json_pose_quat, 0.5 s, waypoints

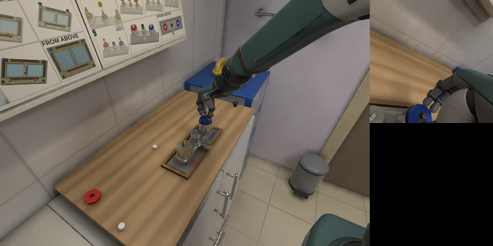R 506 -290 160, 2 -1 -100, 82 -57 2, 24, tips 15 27 124, 24 66 125, 6 67 125. Base. Camera 268 228 553, 43 -67 -61, -85 -52 -2
{"arm": {"position": [0.506, -0.290, 0.160], "rotation": [0.009, 0.885, 0.465, 0.005], "gripper": 0.024, "thumb": [0.015, 0.027, 0.124], "index": [0.024, 0.066, 0.125], "middle": [0.006, 0.067, 0.125]}, "base": [0.000, 0.000, 0.000]}

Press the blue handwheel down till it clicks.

{"arm": {"position": [0.506, -0.289, 0.155], "rotation": [0.010, 0.886, 0.464, 0.004], "gripper": 0.022, "thumb": [0.015, 0.028, 0.124], "index": [0.024, 0.065, 0.124], "middle": [0.006, 0.065, 0.125]}}
